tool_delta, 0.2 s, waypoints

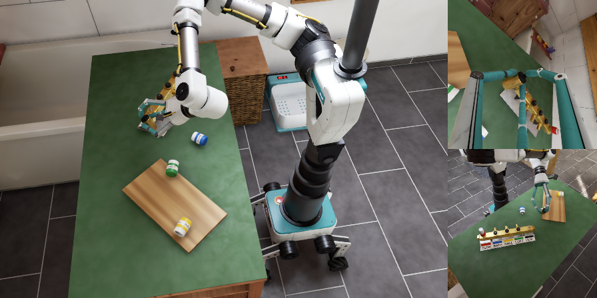R -266 858 746, -76 57 31, 6 -42 91, 26, tips 0 -21 198, 12 7 198, -21 12 199. Base. Camera 1891, -1 81 59, 100 1 0

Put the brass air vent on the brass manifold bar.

R489558517485524501485t500517494i479487491m525484490 B500500500
